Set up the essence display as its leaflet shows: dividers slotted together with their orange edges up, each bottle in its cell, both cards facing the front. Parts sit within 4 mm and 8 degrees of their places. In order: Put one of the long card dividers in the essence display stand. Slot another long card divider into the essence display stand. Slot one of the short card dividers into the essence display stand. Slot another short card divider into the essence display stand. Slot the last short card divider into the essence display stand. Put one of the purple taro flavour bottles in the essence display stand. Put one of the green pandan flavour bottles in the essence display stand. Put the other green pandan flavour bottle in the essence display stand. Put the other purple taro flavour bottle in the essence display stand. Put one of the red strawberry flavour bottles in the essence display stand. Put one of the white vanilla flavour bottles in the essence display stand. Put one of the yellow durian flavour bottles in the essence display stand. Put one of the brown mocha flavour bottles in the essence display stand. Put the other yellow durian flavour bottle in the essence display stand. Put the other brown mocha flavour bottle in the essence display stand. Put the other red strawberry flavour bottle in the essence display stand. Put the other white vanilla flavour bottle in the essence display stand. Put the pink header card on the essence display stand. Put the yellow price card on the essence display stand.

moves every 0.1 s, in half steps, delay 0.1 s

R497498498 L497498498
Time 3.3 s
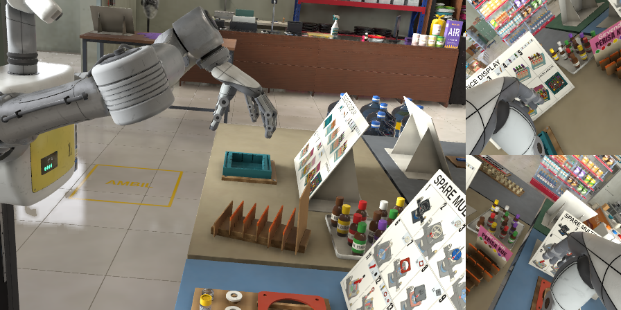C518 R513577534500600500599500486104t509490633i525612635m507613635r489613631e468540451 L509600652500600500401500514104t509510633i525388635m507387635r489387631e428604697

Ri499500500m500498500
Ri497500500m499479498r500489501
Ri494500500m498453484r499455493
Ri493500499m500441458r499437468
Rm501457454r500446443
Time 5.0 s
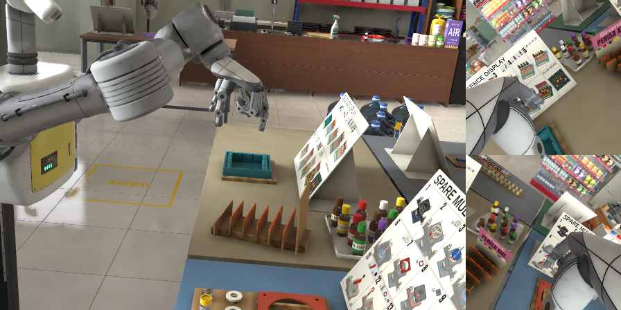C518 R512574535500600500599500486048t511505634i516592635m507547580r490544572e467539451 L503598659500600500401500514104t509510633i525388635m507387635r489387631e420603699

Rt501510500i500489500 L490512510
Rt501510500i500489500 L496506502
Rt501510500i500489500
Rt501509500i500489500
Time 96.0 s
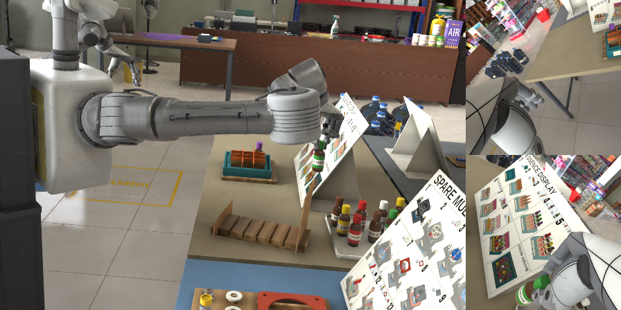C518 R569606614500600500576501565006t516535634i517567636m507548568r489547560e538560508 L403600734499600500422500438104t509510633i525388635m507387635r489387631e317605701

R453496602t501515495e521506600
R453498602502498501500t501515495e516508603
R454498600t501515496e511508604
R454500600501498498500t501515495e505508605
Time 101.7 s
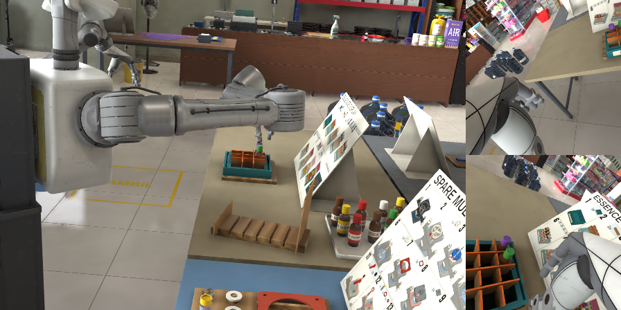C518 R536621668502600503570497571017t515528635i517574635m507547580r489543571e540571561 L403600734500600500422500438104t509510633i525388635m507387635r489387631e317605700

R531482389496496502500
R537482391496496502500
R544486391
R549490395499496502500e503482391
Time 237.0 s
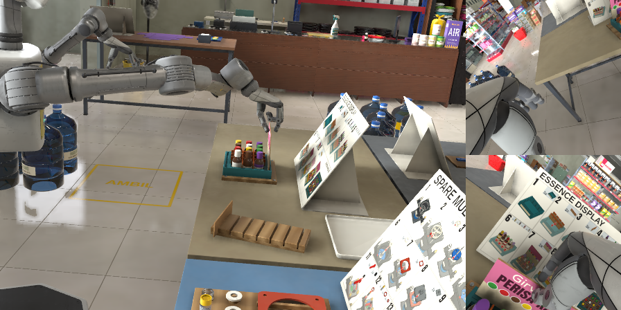C518 R541617693515599499599485497004t516536634i517566636m507548577r490544571e464564614 L390600790500600500407500463104t509510633i525388635m507387635r489387631e299605784

R483454438m500500502r500500501
R475464415500504503500
R471476394500506503500m500499502
R467486389499506502500e505470395
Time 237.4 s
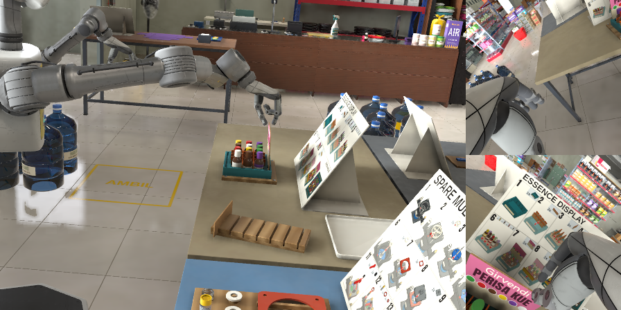C518 R537610678515599499599485494004t516536634i517565636m507547579r490544571e467556596 L390600790500600500407500463104t509510633i525388635m507387635r489387631e299605784

R467494389499506502500
R467498389500506503500
R468504388499506504500
R469506386498508503500
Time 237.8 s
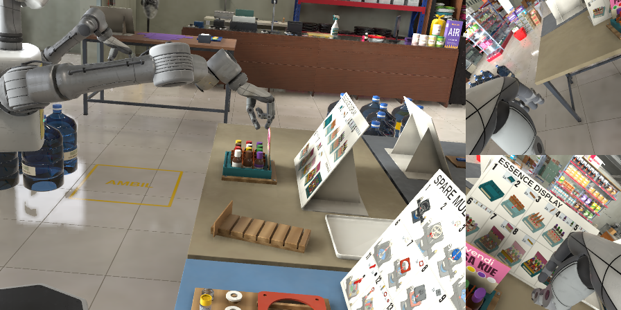C518 R530609656515599499598485490004t516536634i517565636m507547580r490544571e466553574 L390600790500600500407500463104t509510633i525388635m507387635r489387631e298605784

R468510388498508503500e480490409
R467512389500508503500
R467516389500506503500
R467518389499506502500
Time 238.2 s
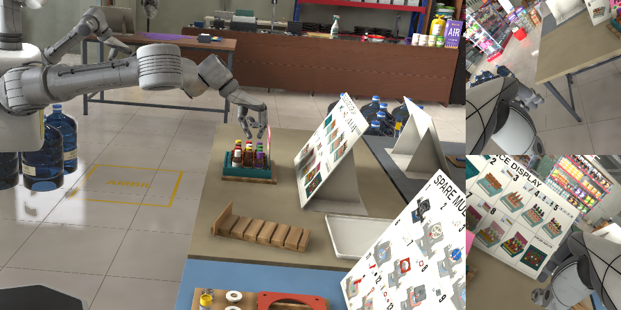C518 R523611634515599499598485485004t516536634i517565636m507547580r490544571e460552554 L390600790500600500407500463104t509510633i525388635m507387635r489387631e299605784

R467522389498508503500
R468524390500508503500e458502418
R468530390500508503500
R467532392499508502500
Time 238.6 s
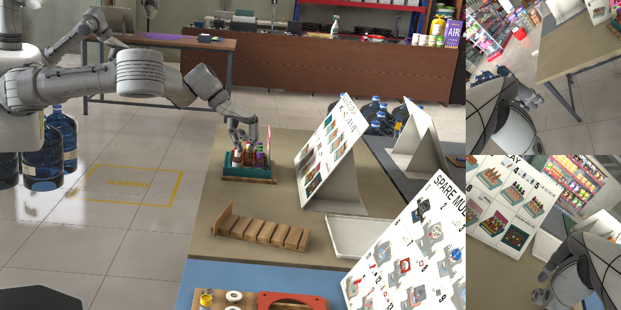C518 R516616612514599498597486480004t516536634i517565636m507547580r490544571e451553536 L390600790500600500407500463104t509510633i525388635m507387635r489387631e299605784

R468536395499506502500
R470540399500506503500
R470548402500506503500
R473556408499506502500
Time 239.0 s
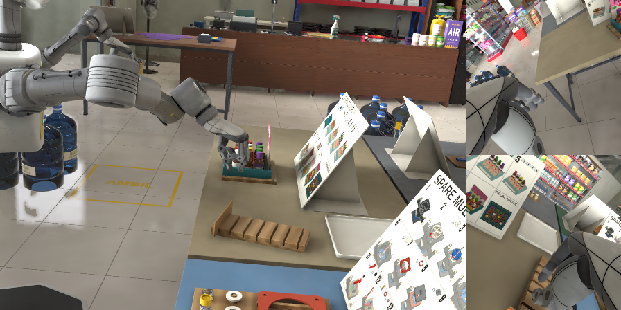C518 R510625591513599497596487476004t516536634i517565636m507547580r490544571e440555521 L390599790500600500407500463104t509510633i525388635m507387635r489387631e299605784

R477564424
R482566443500504500500e479510477
R489558465e493510490
R495542484
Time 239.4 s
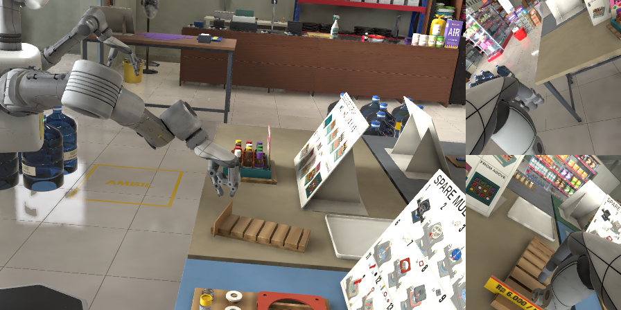C518 R506638579513599497596487474004t516536634i517565636m507547580r490544571e434558515 L390599790500600500407500463104t509510633i525388635m507387635r489387631e299605784

R496524495
R498508499
hold
hold
hold
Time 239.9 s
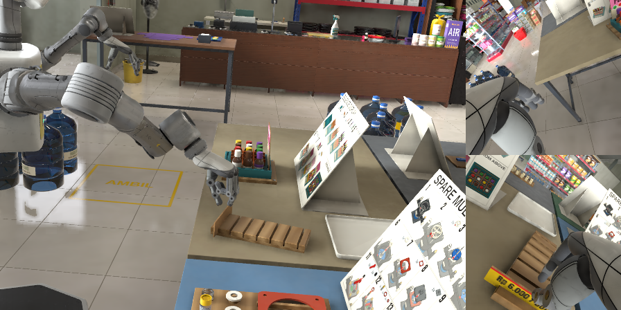C518 R506641579513599496596487473004t516536634i517565636m507547580r490544571e435559515 L390599790500600500407500463104t509510633i525388635m507387635r489387631e299605784

hold
R499498502
R498498503
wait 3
R500514497
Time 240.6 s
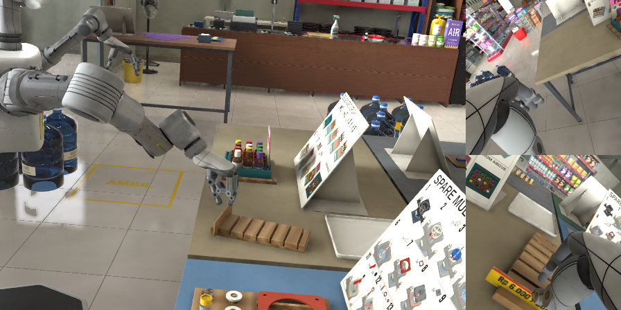C518 R506641579513599496596487474004t516536634i517565636m507547580r490544571e435560515 L390599790500600500407500463104t509510633i525388635m507387635r489387631e299605784

R498530496500502503500t500501500i500497500
R497538498t501504500i501494500
R498534499i501494500
R498520499t501504500i501493499
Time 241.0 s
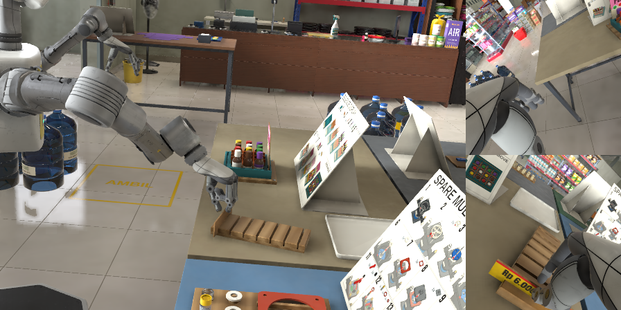C518 R506648579511599496595488473000t517539634i517561636m507547580r490544571e437562516 L390600790500600500407500463104t509510633i525388635m507387635r489387631e299605784

Rt501504500i501494499
hold
Rt500505498i501494498
Rt502520491i504479490m500500497r500500497
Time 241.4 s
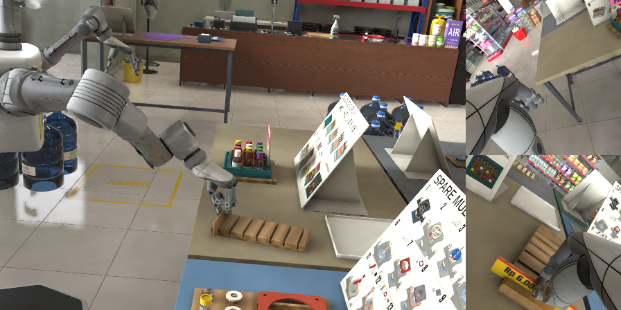C518 R506648579512599496595488473000t517541634i518557636m507547580r490544571e438563516 L390599790500600500407500463104t509510633i525388635m507387635r489387631e299605784

R498496499t504533483i507467481
R498486499t505537480i508465478m500500496r500500497
R498476499t505536481i508465478m500500497r500500497
R498468499t505536481m500500497r500500497
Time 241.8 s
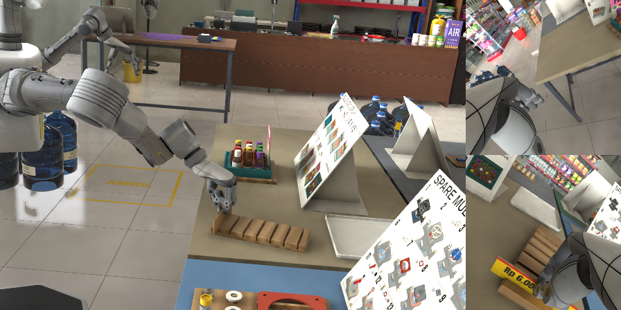C518 R506646579512599497595488473000t517543633i518555635m507547576r490544568e437562516 L390599790500600500407500463104t509510633i525388635m507387635r489387631e299605784

R498466499t505536481m500500497r500500497
R500466497t505536481m500500497r500500497
R498470499t504535481m500500497r500501497
R498482499t504535481m500500497r500501497
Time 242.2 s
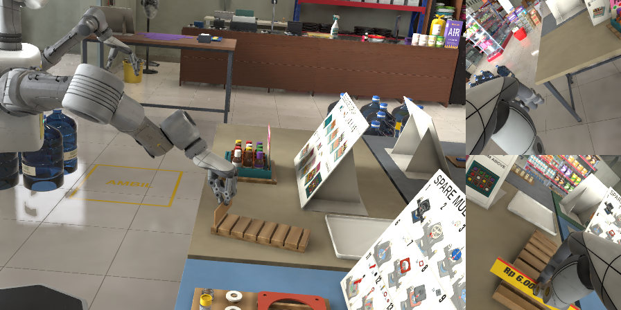C518 R506640579512599497595488473000t517543633i518555635m507547572r490544564e435560514 L390599790500600500407500463104t509510633i525388635m507387635r489387631e299605784

Rt504535481m500500497r500501497
Rt504535481m500500497
Rt504535481m500501498r499501498
R497496500t504535481m500501498r499502499
R499480509t504535481m500501499
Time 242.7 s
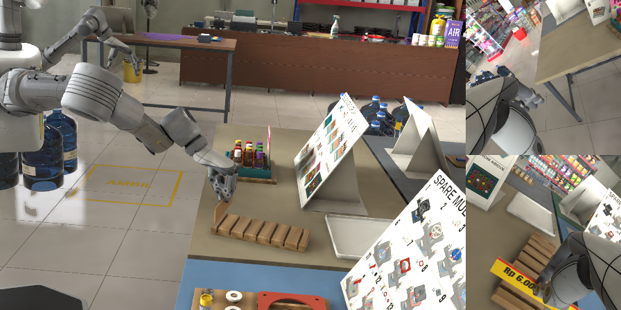C518 R506639579511599496595488473000t517543633i518555635m507548569r489545560e435559514 L390599790500600500407500463104t509510633i525388635m507387635r489387631e299605784

R498462523501498498500t504535481m500501499
R497452552500496497500t504535481
R497454579500496500500t504535481e543484546
R497462599500494500500t504535481
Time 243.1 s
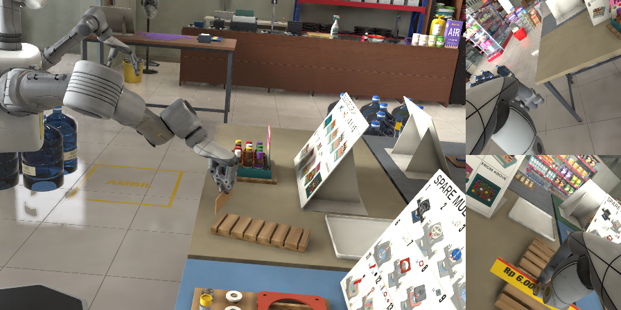C518 R506632586513599497596487474000t517543633i518555635m507549568r489547560e439557519 L390599790500600500407500463104t509510633i525388635m507387635r489387631e299605784

R497468609500494500500t504535481
R495478612500492500500t504535481
R496480614500492500500t504535481
R496486611500492500500t504535481e557500591
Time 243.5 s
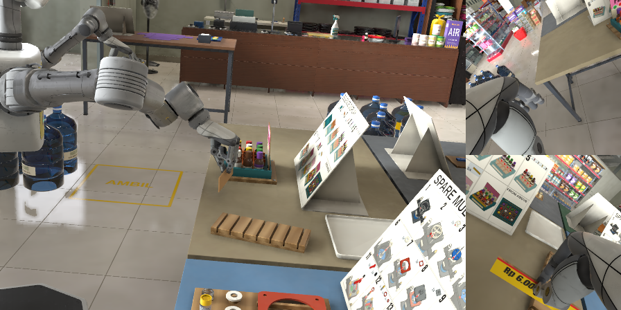C518 R506626609512599498597487479000t517543633i518555635m507549568r489547560e451557534 L390600790500600500407500463104t509510633i525388635m507387635r489387631e299605784

R496488614501492498500t504535481e552496595
R495492612501492498500t504535481e547500596
R495494612501492498500t504535481e543508598
R496496611501492498500t504535481e537508599
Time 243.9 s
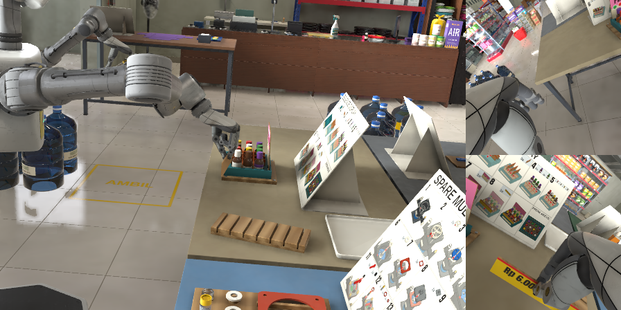C518 R505624632513599498598487484000t517543633i518555635m507549568r489547560e461557553 L390600790500600500407500463104t509510633i525388635m507387635r489387631e299605784

R498500612501492498500t504535481e532510602
R498502612501492498500t504535481e525510605
R495504612501492498500t504535481e520516601
R496508611503492500500t504535481e514516599
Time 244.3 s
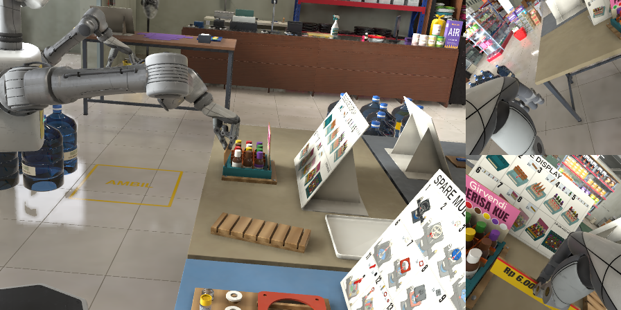C518 R505625656513599499599487489000t517543633i518555635m507549568r489547560e467558574 L390600790500600500407500463104t509510633i525388635m507387635r489387631e299605784

R497514609503492500500t504535481e509520603
R497518609502492497500t504535481e503524604
R497524606502492497500t504535481e499528600
R496532594t504535481
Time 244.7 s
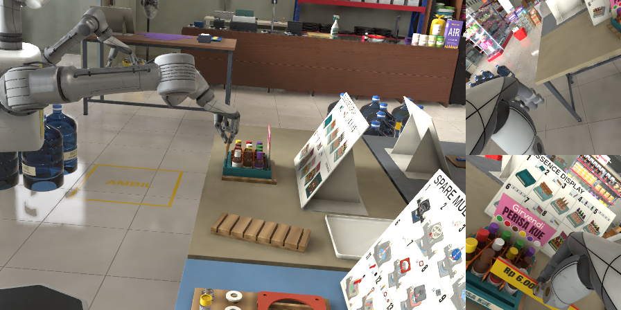C518 R505628679514599500599486494000t517543633i518555635m507549568r489547560e468562595 L390600790500600500407500463104t509510633i525388635m507387635r489387631e299605784

R497536575503496500500t504535481
R499540546t504535481
R500536520501498498500t504535481
R500522503t504535481
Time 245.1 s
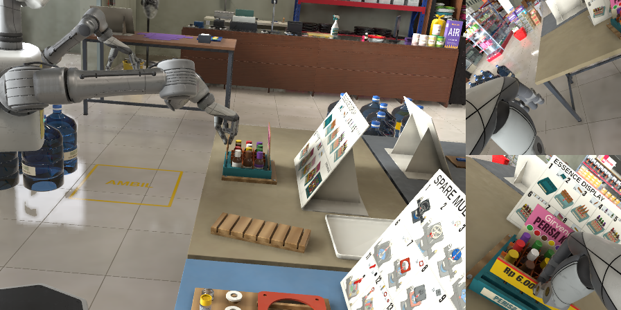C518 R505636694513599500599487497000t517543633i518555635m507549568r489547560e467569606 L390600790500600500407500463104t509510633i525388635m507387635r489387631e299605784

R498508499t504535481
Rt504535481
Rt504535481
Rt504535481
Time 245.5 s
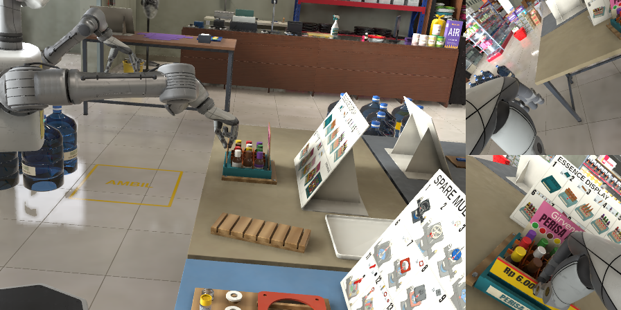C518 R505638694514599501599486497000t517543633i518555635m507549568r489547560e467570607 L390600790500600500407500463104t509510633i525388635m507387635r489387631e298605784

Rt504535481
R499498494t504535481
R499498494t504535481
R501498496t504535481
Rt504535481
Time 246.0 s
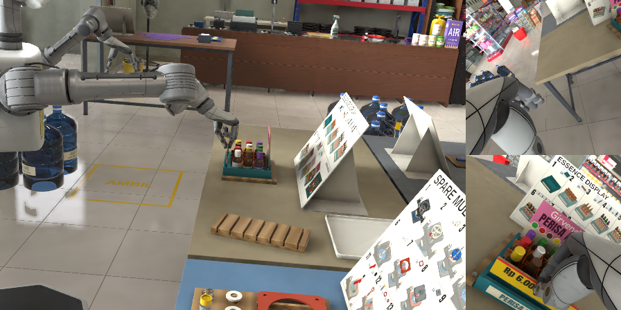C518 R505638694514599501599486497000t517543633i518555635m507549568r489547560e467570606 L390600790500600500407500463104t509510633i525388635m507387635r489387631e299605784

Rt504535481
Rt504535481
R497502498t504535481i508464477
R497508498501500498500t504535481
R497516498t504535481
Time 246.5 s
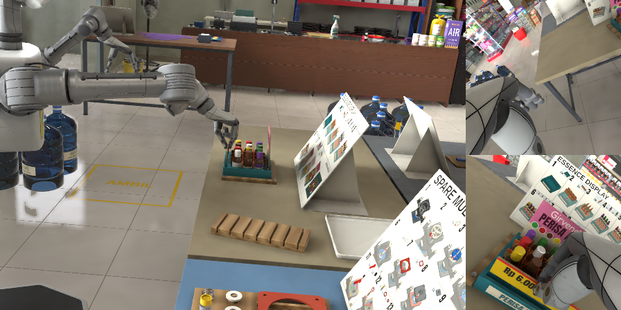C518 R505639694515599501599486497000t517543633i518555635m507549568r489547560e467571606 L390600790500600500407500463104t509510633i525388635m507387635r489387631e299605784

R500518497t504535481e499508509
R500520497t504535481
R498518499t504535481
R498516496t504535481
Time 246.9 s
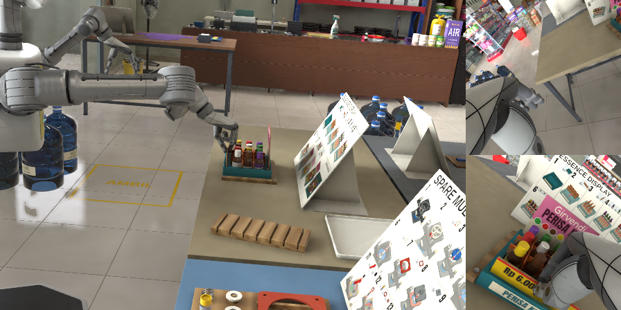C518 R505643694515599501599485497000t517543633i518555635m507549568r489547560e467572607 L390600790500600500407500463104t509510633i525388635m507387635r489387631e299605784

R500508497t504535481
Rt504535481
Rt504535481
Rt504535481
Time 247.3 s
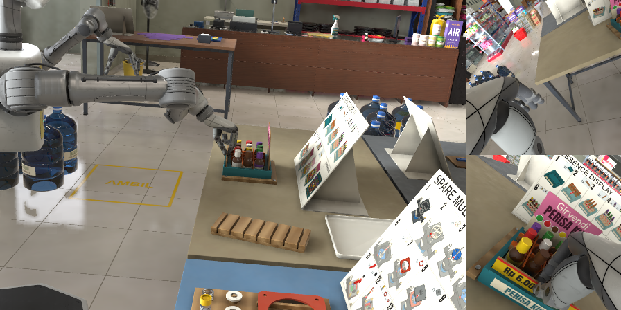C518 R505644694515599501599485497000t517543633i518555635m507549568r489547560e467573607 L390600790500600500407500463104t509510633i525388635m507387635r489387631e299605784

Rt504535481
Rt503527487i506472484
Rt501510497i502490496
Rt500499500i500501500
hold
Rt500499500
Ri500501500
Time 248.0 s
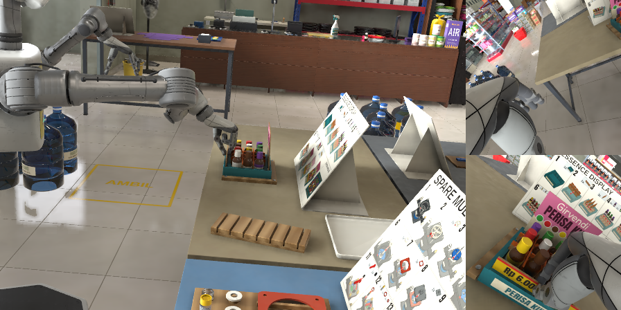C518 R505644694515599501599485497000t517540634i518557635m507549568r489547560e467573607 L390600790500600500407500463104t509510633i525388635m507387635r489387631e299605784

Rt500498500i500503500
Rt500496500i499508500m500499503r500499503
Rt499495500i498511500m500499505r501497506
R500498497i498512501m500499508r501497507
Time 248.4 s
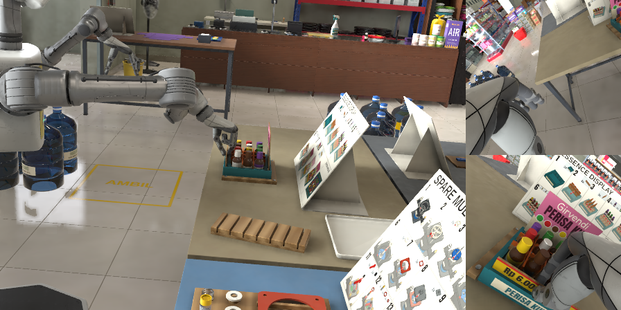C518 R505644694515599501599485497000t516538634i518557634m507548569r489546562e467573607 L390600790500600500407500463104t509510633i525388635m507387635r489387631e299605784

R500496497t500499500i498513502m500500505r500498507
R501490496i497514503m499501504r500499505
R501480496i497514503m499500502 L500498497
R501466496i497514504m500500502r500500502
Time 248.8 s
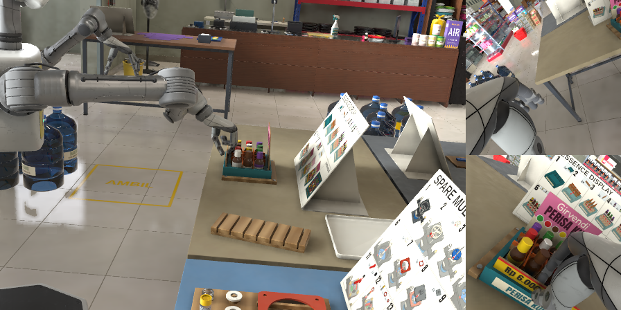C518 R504643694515599501599485497003t516535634i518561633m507548576r489543570e467572607 L390600790500600500407500463104t509510633i525388635m507387635r489387631e299605784

R501452496i497513504m500500502
R497430498i500499501m500500502e497458498
R488410499t499496501i500496499e495448496
R474398498t499493500i501499498m500500502e492440497
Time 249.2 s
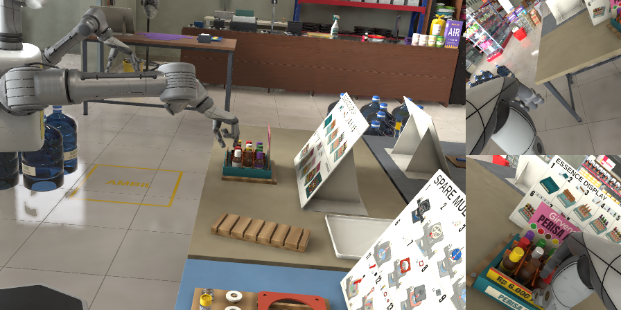C518 R504632694515599501599485497008t516535634i516572637m507548578r489543571e467565605 L390600790500600500407500463104t509510633i525388635m507387635r489387631e299605784

R460396498t498490500i500505499m500499501e490436497
R447398498t498489500i500510500m500499501e487436498
R440402498t498489500i500511500e484438501
R438410497t498489500i500511500
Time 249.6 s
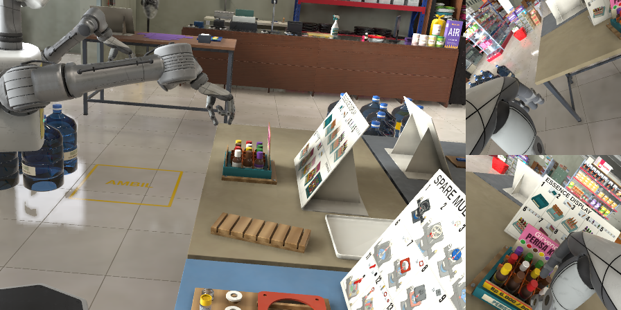C518 R496612694515599502599485497022t514524634i516577636m507547580r489543571e464551604 L390600790500600500407500463104t509510633i525388635m507387635r489387631e299605784

R445420497t499490500i500509500
R457438498i500506500
R470458498
R484478498
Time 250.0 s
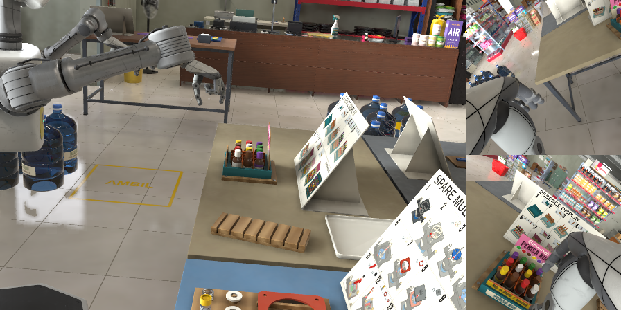C518 R486597694515599502599485497038t512513634i516588636m507547580r489543571e462544604 L390600790500600500407500463104t509510633i525388635m507387635r489387631e299605784

hold
hold
R498498496
hold
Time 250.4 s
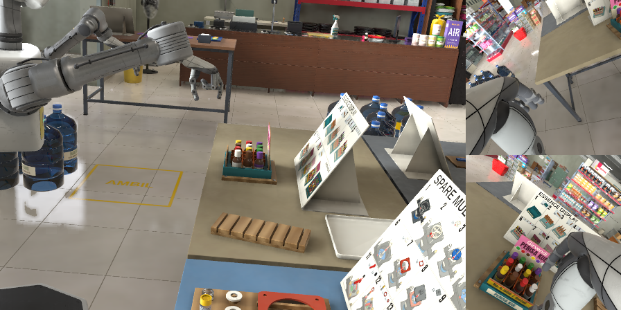C518 R485596694515599501599485497039t512513634i516589636m507547580r489543571e462543604 L390600790500600500407500463104t509510633i525388635m507387635r489387631e299605784

hold
R500498497
hold
hold
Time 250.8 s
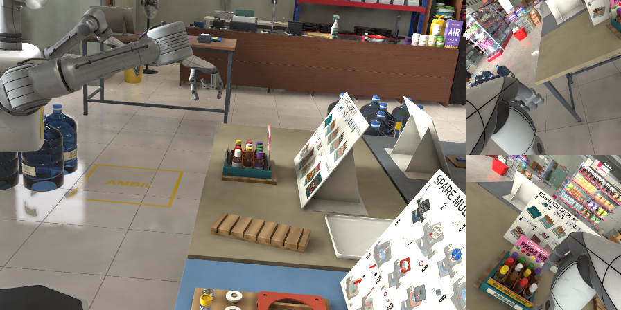C518 R485596694515599501599485497039t512513634i516589636m507547580r489543571e462543604 L390600790500600500407500463104t509510633i525388635m507387635r489387631e299605784

hold
hold
hold
hold
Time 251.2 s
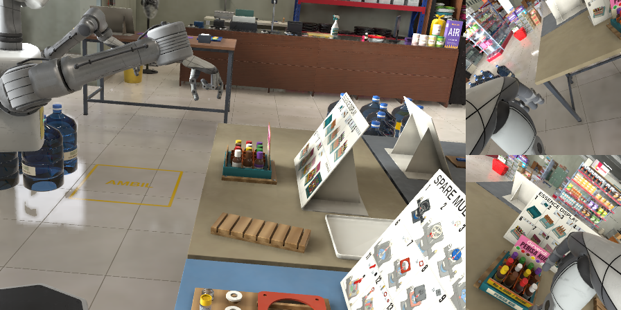C518 R485596694515599501599485497039t512513634i516589636m507547580r489543571e462543604 L390600790500600500407500463104t509510633i525388635m507387635r489387631e299605784

done
